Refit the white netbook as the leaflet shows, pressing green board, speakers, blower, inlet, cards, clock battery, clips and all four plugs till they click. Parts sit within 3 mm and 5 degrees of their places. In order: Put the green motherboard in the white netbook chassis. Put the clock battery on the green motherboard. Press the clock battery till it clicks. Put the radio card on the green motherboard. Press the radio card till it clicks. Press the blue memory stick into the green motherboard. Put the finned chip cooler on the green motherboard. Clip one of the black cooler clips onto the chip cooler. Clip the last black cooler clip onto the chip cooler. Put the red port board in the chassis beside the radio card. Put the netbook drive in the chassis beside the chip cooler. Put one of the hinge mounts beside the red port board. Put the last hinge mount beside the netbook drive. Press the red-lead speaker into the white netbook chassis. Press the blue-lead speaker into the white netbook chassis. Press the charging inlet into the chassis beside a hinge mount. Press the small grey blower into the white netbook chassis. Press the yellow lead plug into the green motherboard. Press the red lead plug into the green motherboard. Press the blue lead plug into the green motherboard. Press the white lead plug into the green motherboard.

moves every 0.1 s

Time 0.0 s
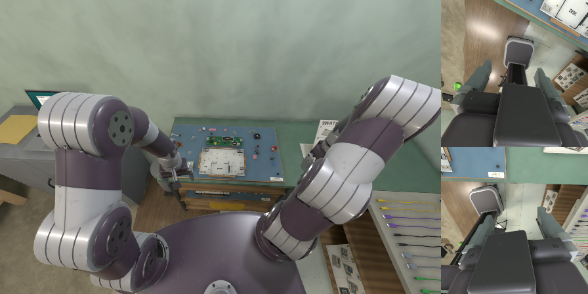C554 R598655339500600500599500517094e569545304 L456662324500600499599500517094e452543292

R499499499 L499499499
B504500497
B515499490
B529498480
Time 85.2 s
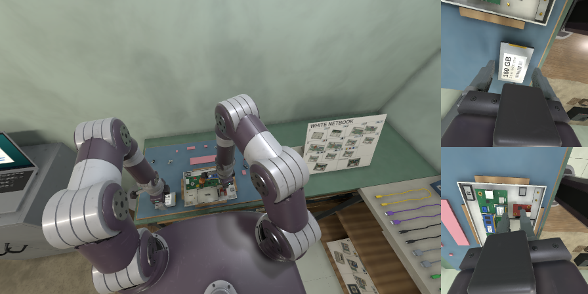C554 R503695337500600500544500410024e510570326 L432699316501600499517499401082e434572309

R512496563500455500500 L501510499
R514496566500452499500 L501508500500501501500
R514497566501451499500 L500506500
R514497563501453500500 L500502499500500500500
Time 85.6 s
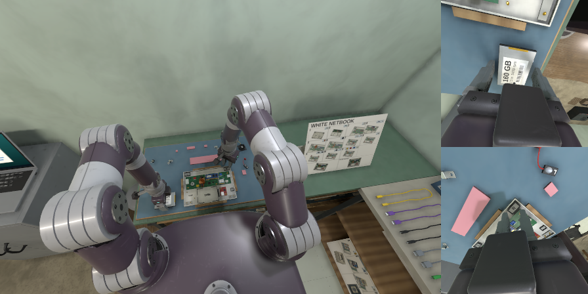C554 R508693365500600499592500460024e519574335 L432703315500600499516499401082e434576307

R513497560501456500500 L500500499
R510497549501465499500 L500500499
R507498534501475499500 L500500498500500500474
R504499517501487500500
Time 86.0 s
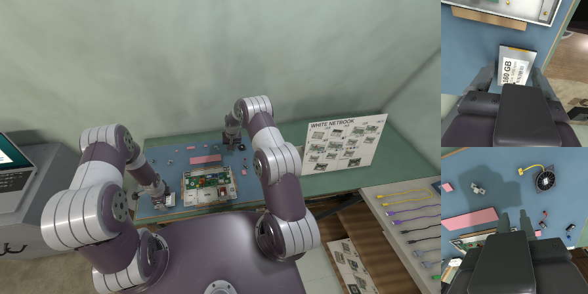C554 R512692385500600499600500509024e523583341 L432703315500600499516499401082e434576307

R501499506502495500500
R500499501
L501499499
R500500499500500500500
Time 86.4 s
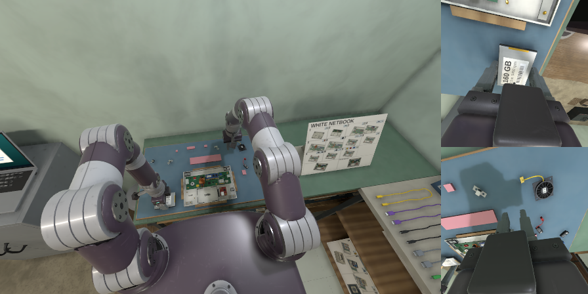C554 R513692388500600500599500517024e524584342 L432703315500600499516499401069e434576307

hold
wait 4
L501499499
hold
hold
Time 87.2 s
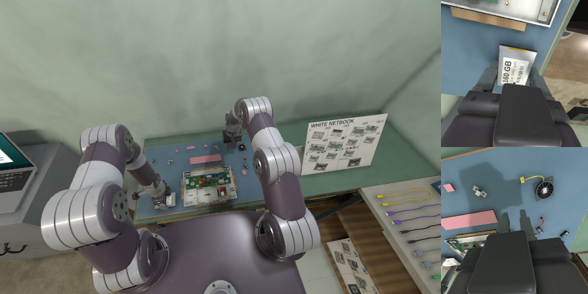C554 R513692388500600500599500517024e524584342 L432703315500600499516499401069e434576307

hold
L501494499
L503489500
L511482501
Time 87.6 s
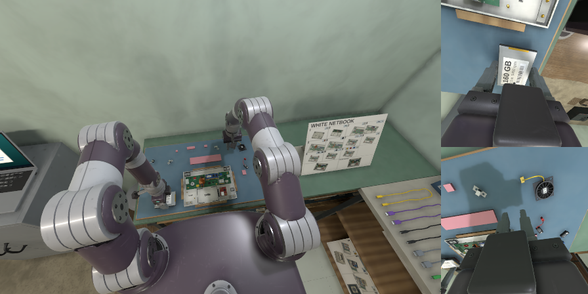C554 R513692388500600500599500517024e524584342 L433700316500600499516499401069e435574307

L522477502
L538482505
L553490507
Re500501499 L563496508e552496520
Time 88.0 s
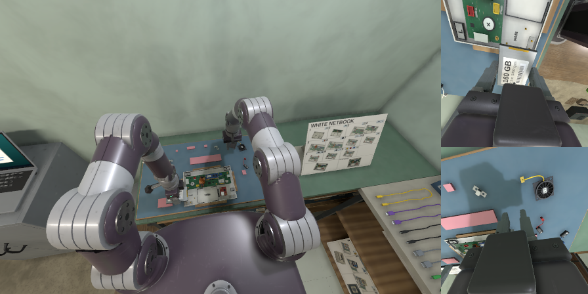C554 R513692388500600500599500517024e524584342 L451693319499600499516499401069e448567307

L566500507e554500518
L564503506e552505506
L558504505e545508498
Re500501501 L547508504e533512497
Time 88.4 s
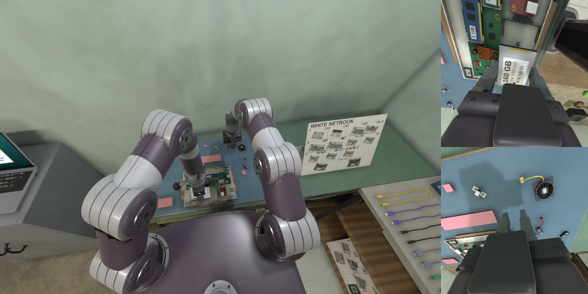C554 R513693388500600500599500517024e523585341 L477694323499600499516499401069e470569310

L533514503
L517516501
L506514501
L501509500
